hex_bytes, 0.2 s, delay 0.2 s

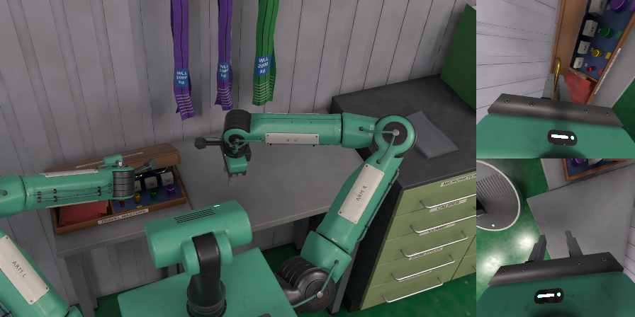R 8 1095 1044, -9 99 15, -24 -16 96, 40. L -314 1100 1056, -27 60 75, 21 80 -56, 8. Base. Camera 1282, 2 70 71, 100 -3 0

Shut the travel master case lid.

800800800800800800A2580190180B84E8067FFF44800800800
